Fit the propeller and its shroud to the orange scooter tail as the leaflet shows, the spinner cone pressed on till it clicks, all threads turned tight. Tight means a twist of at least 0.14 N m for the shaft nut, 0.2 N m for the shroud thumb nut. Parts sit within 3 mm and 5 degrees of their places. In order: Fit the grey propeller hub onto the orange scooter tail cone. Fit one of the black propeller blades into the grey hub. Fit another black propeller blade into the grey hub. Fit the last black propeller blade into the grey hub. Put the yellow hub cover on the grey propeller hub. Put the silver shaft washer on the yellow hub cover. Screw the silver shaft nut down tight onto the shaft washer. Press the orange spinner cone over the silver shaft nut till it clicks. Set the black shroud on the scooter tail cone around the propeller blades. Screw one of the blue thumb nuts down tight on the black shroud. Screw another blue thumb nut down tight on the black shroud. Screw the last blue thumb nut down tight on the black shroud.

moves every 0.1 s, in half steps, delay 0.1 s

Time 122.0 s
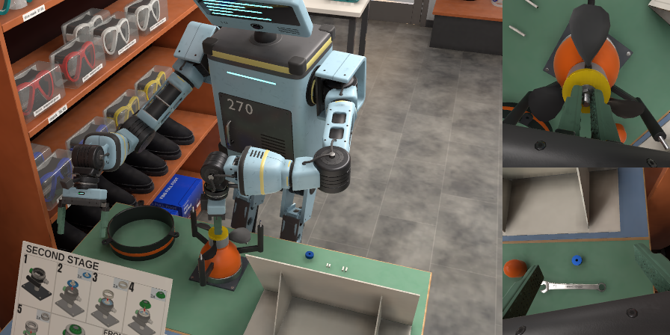C534 R382767570491581442401500515110e406745672 L476776583500600500491500400012e553715573

L500500500500616500500
L500500500498614501500e497486499
L500500500498614501500
L500500500498614501500
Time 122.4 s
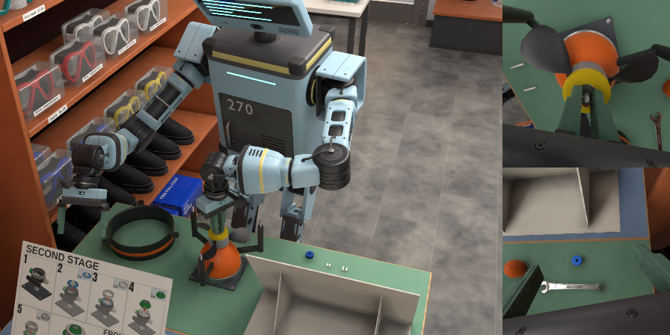C534 R382767570491581442401500515110e406745672 L476776583500600500417500444012e552712572

L500500500498614501500
L500500500498614501500e499488498
L498500501501614502500
L498500501500614500500
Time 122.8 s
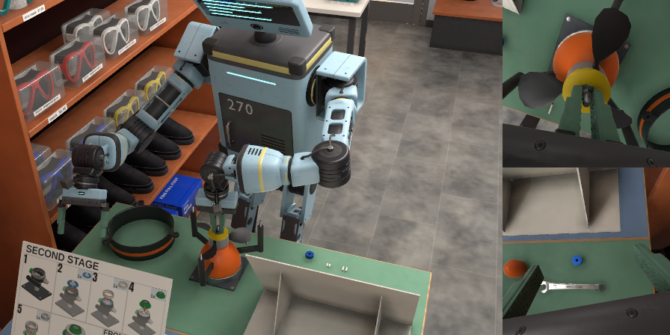C534 R382767570491581442401500515110e406745672 L476776583500600500404500527012e552710572

L498500501498614501500e499490498
L498500501499610503500
L498500501501584502500
L500500500500464500500
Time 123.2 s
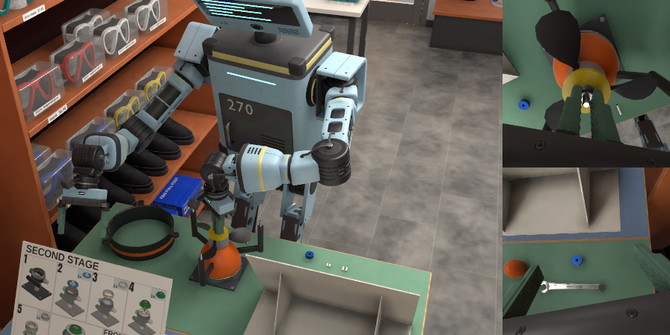C534 R382767570491581442401500515110e406746672 L476776583500600500453500588012e552708572

R500500500
hold
hold
hold
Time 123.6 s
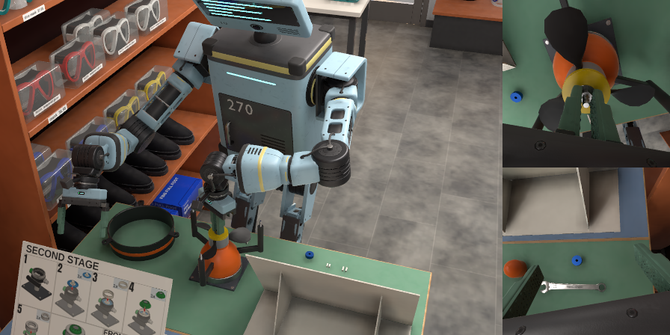C534 R382767570491581442401500515110e406746672 L476776583500600499435501576012e552709572

L501500502500508500500
L501500502500516500500
hold
hold
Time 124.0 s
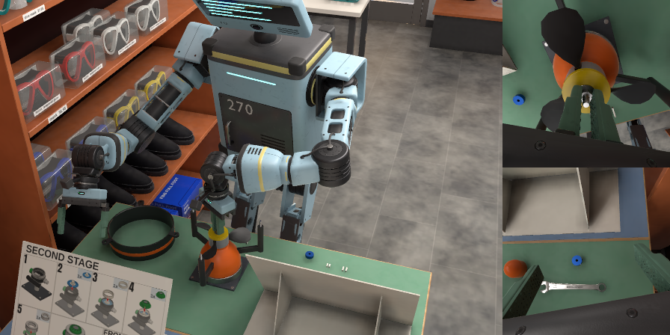C534 R382767570491581442401500515110e406746672 L476776583500600499439501579012e552709572

hold
L500500500500512500500
L500500500500520500500
hold
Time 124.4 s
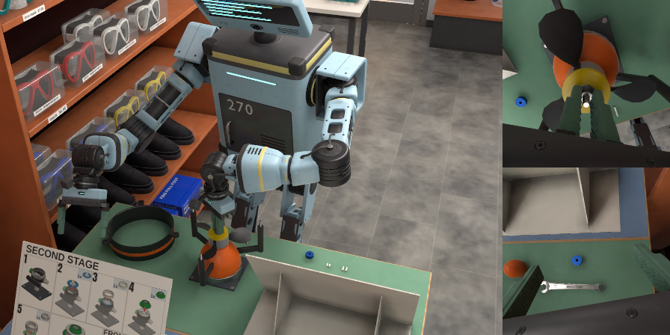C534 R382767570491581442401500515110e406746672 L476776583500600499443501582012e552709572

L500500500500508500500
hold
hold
L500500500500502500512
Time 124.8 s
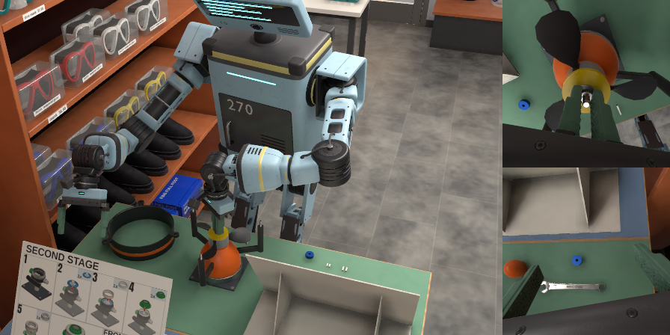C534 R382767570491581442401500515110e406746672 L476776583500600499446501584012e552709572

hold
hold
hold
R502500499500500500466 L500498500
R516496496500498500500 L500484500e497484499
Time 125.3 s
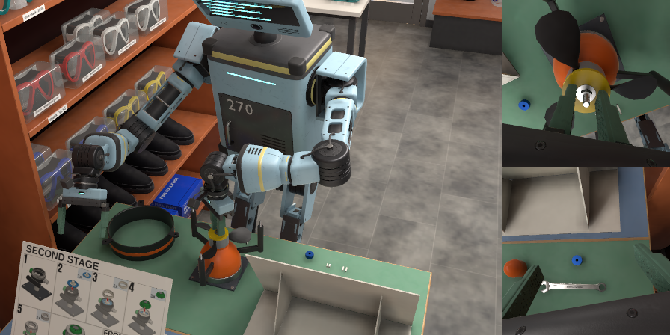C534 R382767570491581442401500515110e406746672 L476776583500600499447500585024e552709572

R532494490498496501500 L502466499
R556498483497494499500 L509452496498500501500
R578508479497492499500 L521450492495498504500
R591516474496488500500 L548462475491496510500
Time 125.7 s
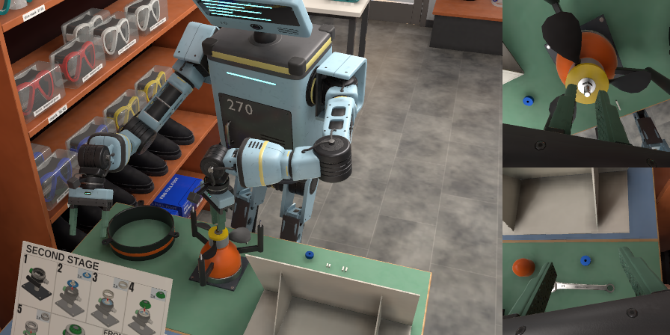C534 R389767568493581441401500512076e408747671 L477769583500600499447501585024e553705571

R596528472494486500500 L579482461485494517500
R595538470494486500500e543530490 L594496455483490522500
R592544471494486500500e546528491 L594500455481490524500
R587556475494486500500e543526494 L593500453478490526500
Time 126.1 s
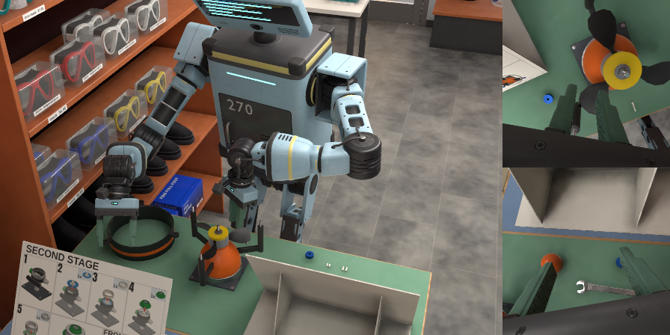C534 R409772562499578438400500502076e416752669 L492764575488599488443503582024e574703570

R575564478494488500500e540526498 L591500452477488528500
R564568482496490500500 L591504452477488530500
R552562484496492500500 L591502452476488533500
R537546490496494500500 L584502457478490532500
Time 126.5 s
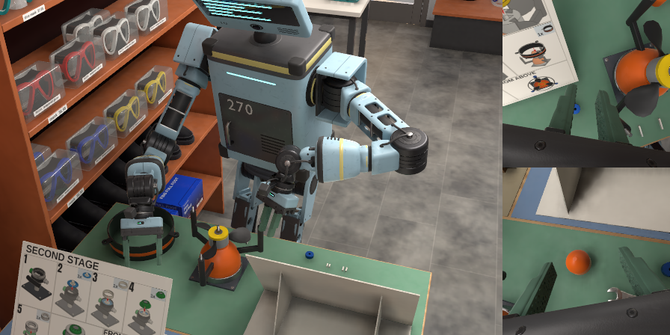C534 R426786557505576435400500493076e425758668 L512765565470590470435503576024e606705580

R522532496498496501500 L574504465481492529500
R507516497 L554504473485494521500
L534504483491496514500
L515504490
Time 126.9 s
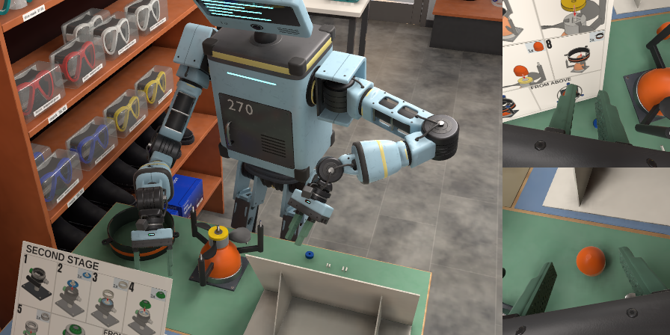C534 R432793555507574434401500490076e428759668 L529765558454577455430500572024e628704596

L505502496
hold
hold
R500514494
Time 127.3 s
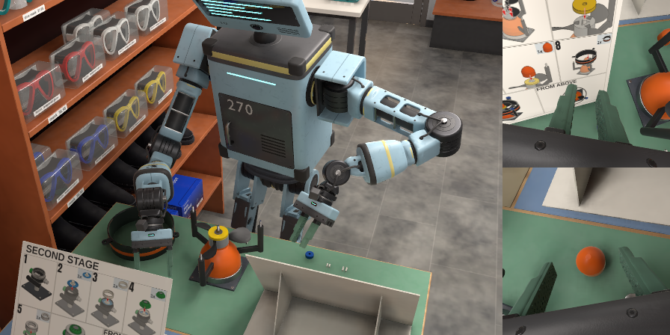C534 R432793555507574434401500490076e428759668 L531765556452575454430499571024e630704598

R500530483
R501542476
R501546474
R502546482
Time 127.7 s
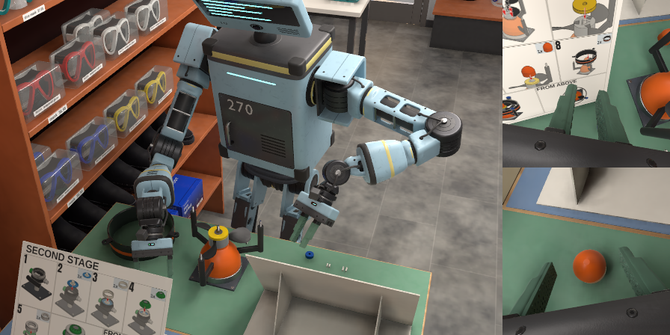C534 R432801551507575434401500490076e430758665 L531765556452575454430499571024e630704598

R501540491
R501534497
R500528500
R500516500
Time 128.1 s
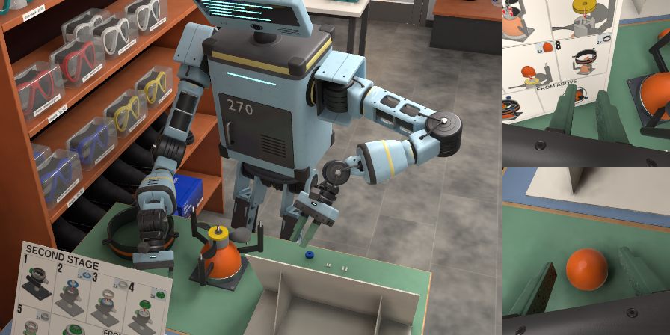C534 R432809549507574434401500490076e433756662 L531765556452575454430499571024e630704598

hold
R500500500
R500500500500500500460
R500502500500500500460
R500500500500500500460
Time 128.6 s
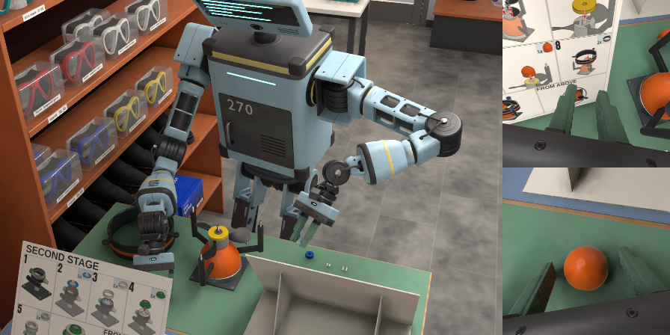C534 R432810549507574434401500490070e434756661 L531765556452575454430499571024e630704598

R500500500500500500460
R498500501500500500490
R500500500500500500490
R500500500500500500490
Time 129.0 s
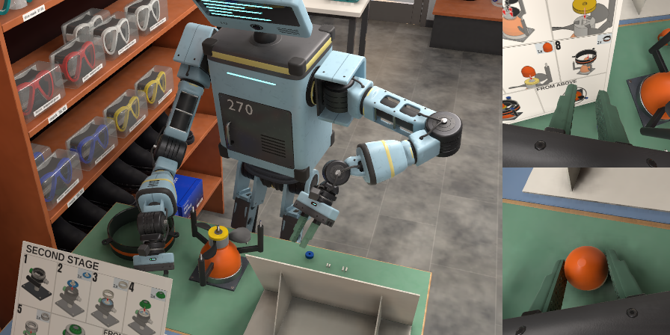C534 R432810549507574434401500490046e434756661 L531765556452575454430499571024e630704598

hold
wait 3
R501482502
R504460505500498500500
R514438514500496500500
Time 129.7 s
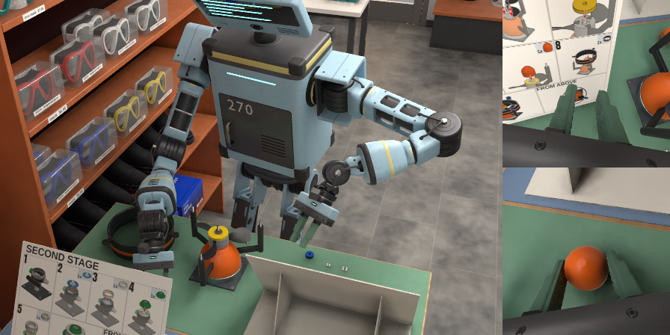C534 R433808550507574434401500489046e433756662 L531765556452575454430499571024e630704598

R525424527500492500500e484518530
R539416541500488500500e485520534
R547414550502486499500e482518532
R553418559502484499500
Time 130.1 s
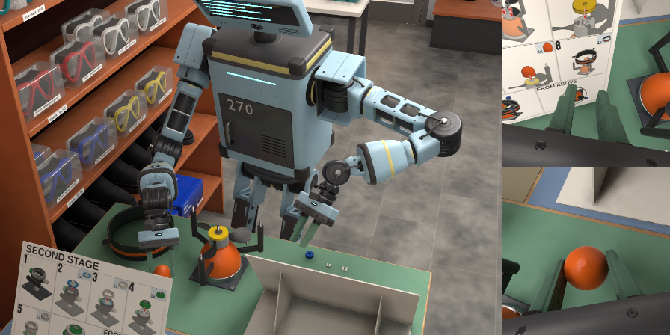C534 R439790556511574434401499483046e430760668 L531765556452575454430499571024e630704598

R559424563502484499500
R562430566502484499500
R566438571502484499500
R570448576500486500500
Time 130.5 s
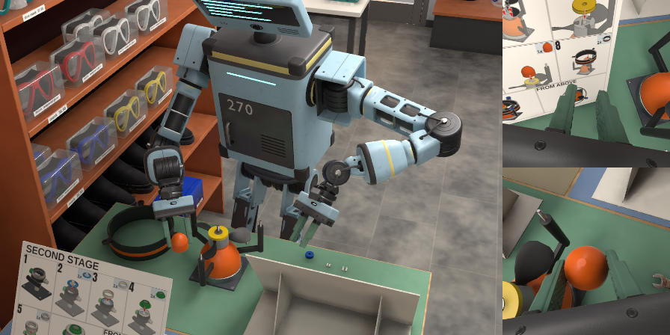C534 R452774571518575436404500472046e426763674 L531765556452575454430499571024e630704598

R570456576500488500500e509518524
R569466574499488498500e515520522
R565478567501490497500e514518520
R548494552502494499500e513516517
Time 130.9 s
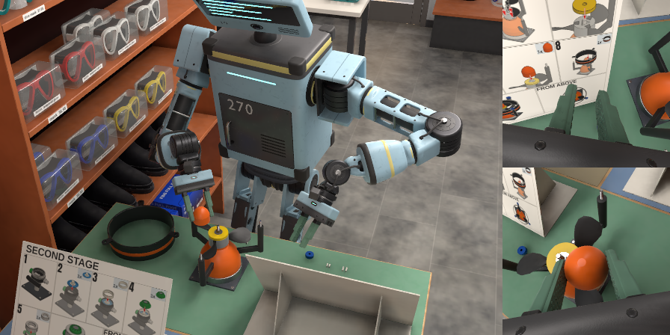C534 R466765587524574437407500464046e427767680 L531765556452575454430499571024e630704598

R532498533 L500498500
R515502516
hold
hold
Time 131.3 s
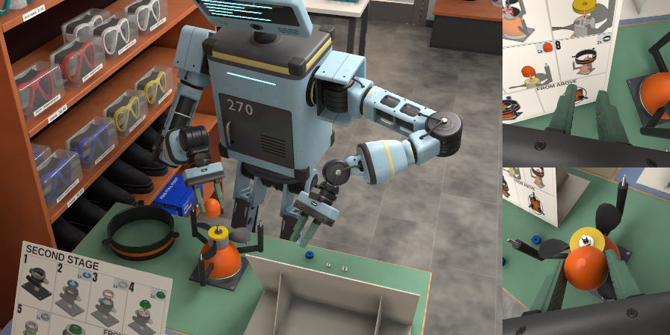C534 R472764594525574438407500462046e429769682 L531765556452575454430499571024e630704598

hold
R507502484
R513502467
R518502457
R517504455
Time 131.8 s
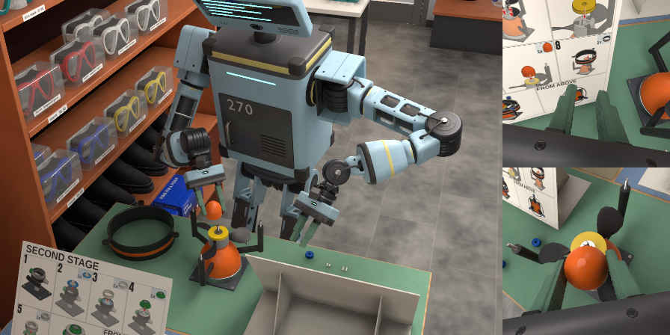C534 R473765590525574438407500462046e430768680 L531765556452575454430499571024e630704598

R512512465500502500500
R508520477
R505524490
R501524497499500498500
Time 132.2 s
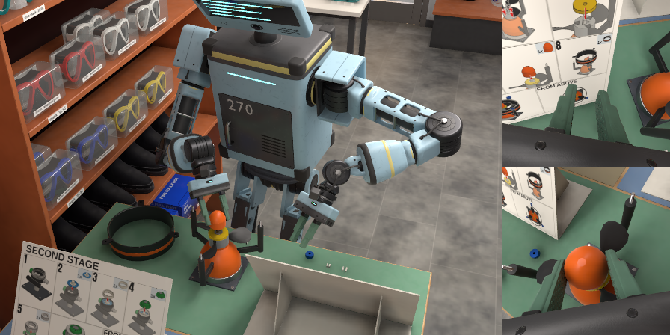C534 R476768582525575438407500463046e434767675 L531765556452575454430499571024e630704598

R498522501
R500516500
R500514500
R500514500
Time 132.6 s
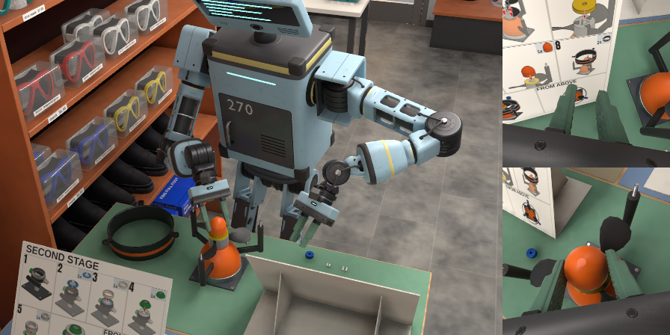C534 R477772582526574438407501463046e434768677 L531765556452575454430499571024e630704598

R498514501
R498520501
R498526501
R498530501
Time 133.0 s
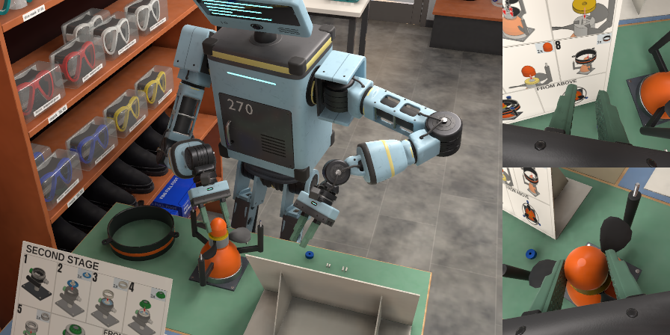C534 R477773582526573437407501463046e434768678 L531765557452575454430499571024e630704598

hold
hold
R498520501
R498512501
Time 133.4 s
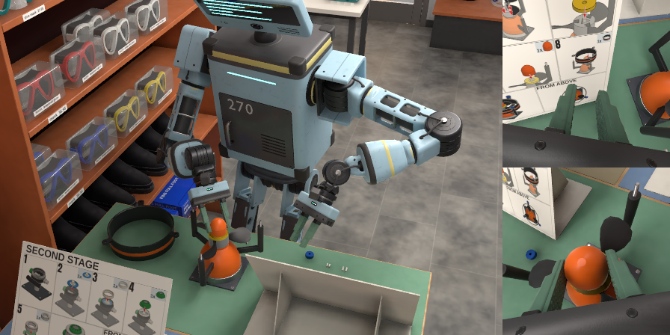C534 R477773582526573436407501463046e434769678 L531766557452575454430499571024e630704598

R498504501
R500496500
hold
R500494500
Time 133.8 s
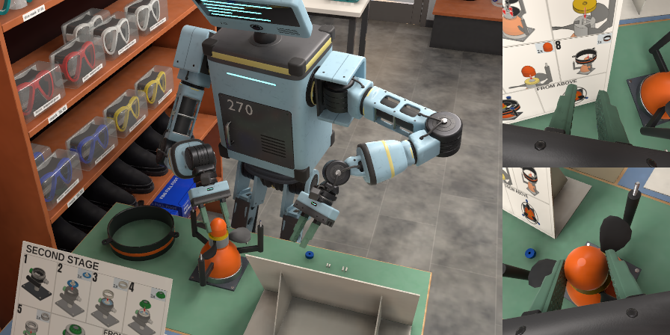C534 R477773582525574437407500463046e434768678 L531765556452575454430499571024e630704598

hold
hold
R500500500500500500500
hold
hold
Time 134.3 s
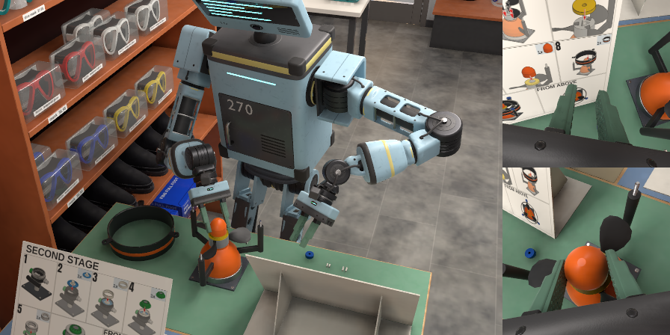C534 R477773582525574437407500463046e434768678 L531765556452575454430499571024e630704598

hold
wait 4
R500500500500500500522
hold
hold
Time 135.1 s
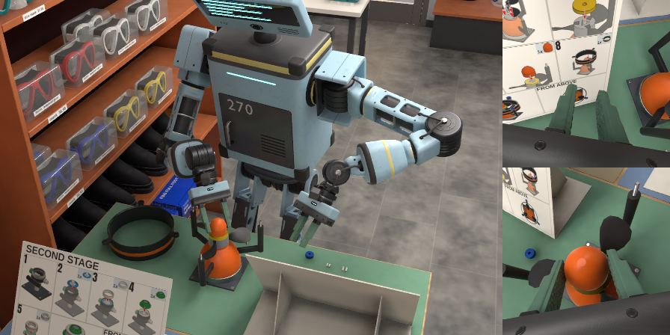C534 R477773582525574437407500463057e434768678 L531765556452575454430499571024e630704598

hold
R500498500
R499478503502500499500
R498454505
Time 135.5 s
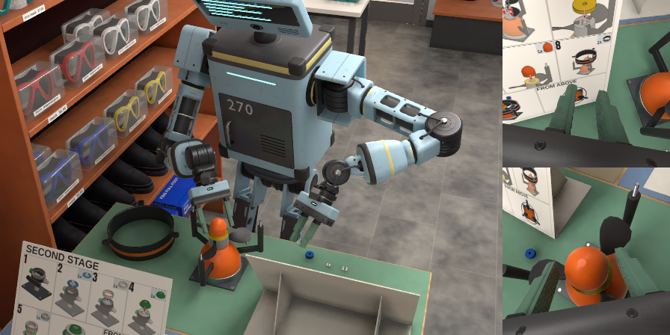C534 R477772582525574438407500463068e434768677 L531765556452575454430499571024e630704598

R498436505
R497426508
R491414514e475462463
R481410524502500499468e448446464
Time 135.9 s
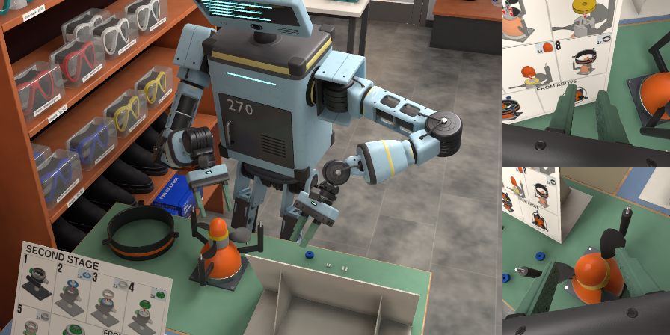C534 R476757584525574438407501463068e432764672 L531765556452575454430499571024e630704598

R461418543503502501500e421440483
R443434563503502501500e412448510
R431462578503504501500e407464542
R425490584503504501500
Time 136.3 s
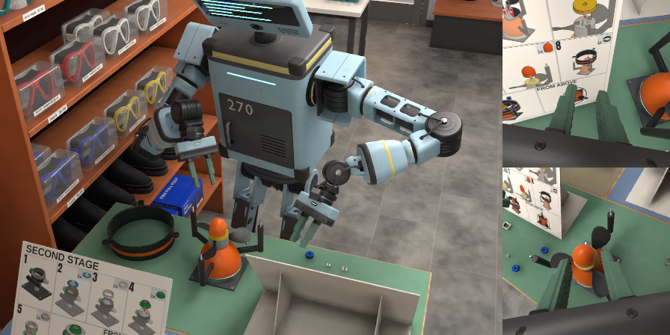C534 R466740594524575438407500464036e417752669 L531765556452575454430499571024e630704598

R424518585504504500500
R428542579504504500500
R436564572504506500500
R443582565504506500500
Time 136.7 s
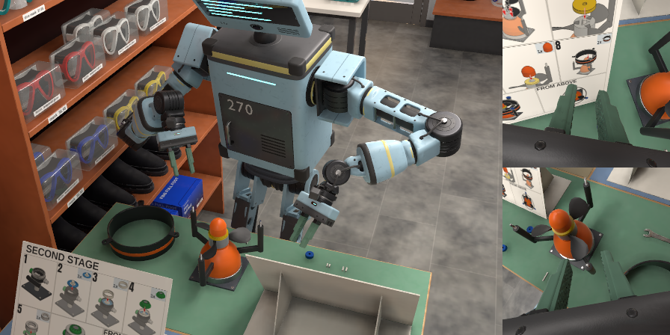C534 R450746612521576439405500468036e402753687 L531765556452575454430499571024e630704598

R450594554503506501500
R459602544503504501500
R470608533503504501500
R477610524501504502500
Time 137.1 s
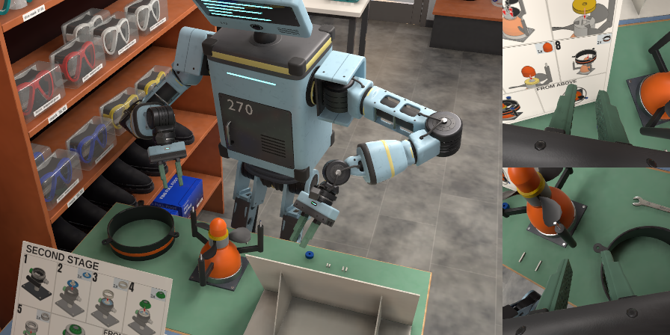C534 R440767623518578440404501472036e399757715 L531765556452575454430499571024e630704598

R484606515501504502500
R491596510
R494572507
R497544503500502500500
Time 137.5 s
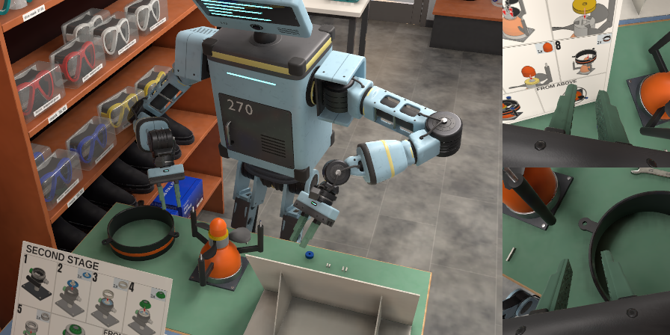C534 R437789627517578440404500474036e403760730 L531765556452575454430499571024e630704598

R498520501
R500506500
hold
hold
R503516492
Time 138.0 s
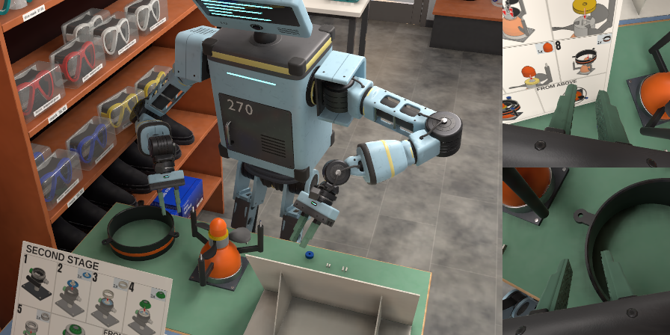C534 R436793627516578440403500474036e404761732 L531765556452575454430499571024e630704598

R507534484
R507542484
R504544488
R504542494
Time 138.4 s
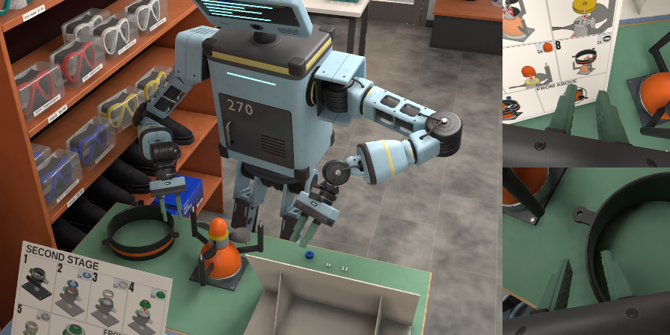C534 R437799624516578440403500474036e407764731 L531765556452575454430499571024e630704598

R501534497
R500518500
hold
hold
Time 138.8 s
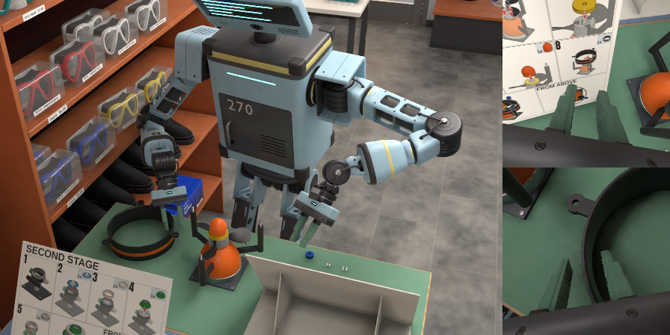C534 R438806623516578440403500474036e409766731 L531765556452575454430499571024e630704598

R500500500502500499464
hold
hold
hold
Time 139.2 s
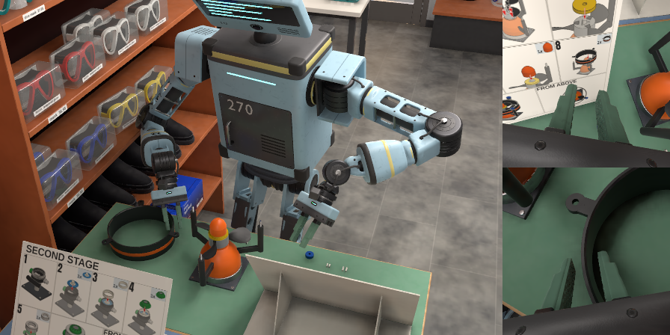C534 R438806623516579441403501474022e409766730 L531765556452575454430499571024e630704598

hold
hold
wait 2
Re514510503
Re539524506
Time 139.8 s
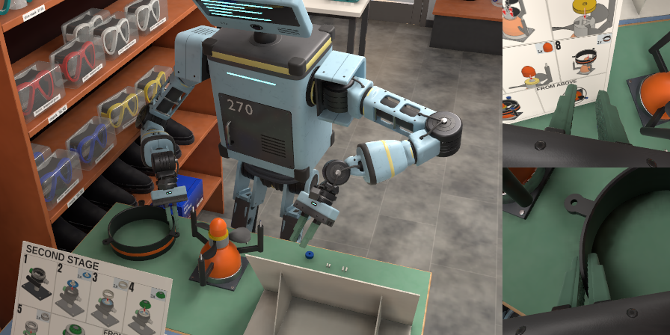C534 R438806623516579441403500474006e409766730 L531765556452575454430499571024e630704598

Re555534509
Re562536506
Re565534503
R499500498e568532499
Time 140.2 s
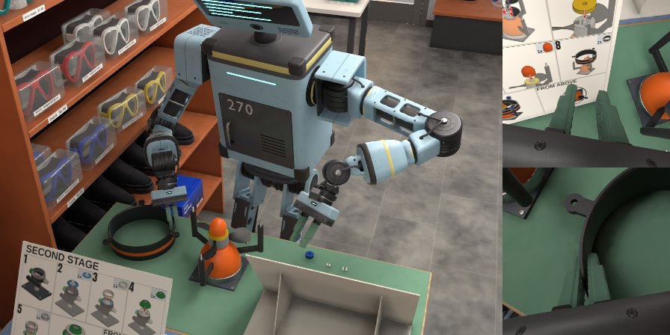C534 R438806624516579441403500474006e420772732 L531765556452575454430499571024e630704598

Re569530495
R500500500498500501500e568526493
Re545516495
hold
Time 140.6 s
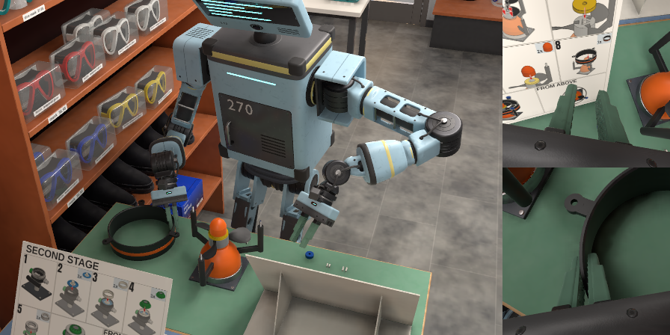C534 R438806624516579441403500474006e435778731 L531765556452575454430499571024e630704598

hold
R501482497
R500460496
R498434490501496502500
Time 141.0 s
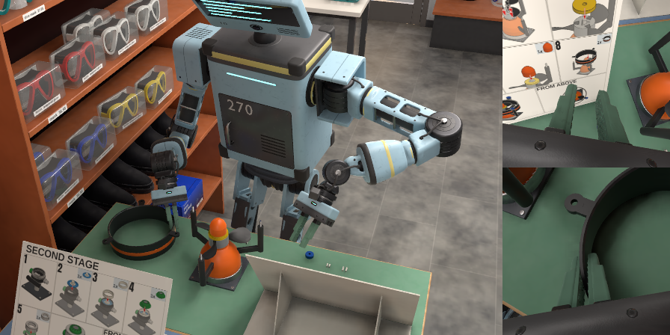C534 R438805623516579440403501474006e436779731 L531765556452575454430499571024e630704598

R499416481501490502500
R506402470501486502500e464492428
R512398465501482502500e465486410
R525398460501478504500e466480400
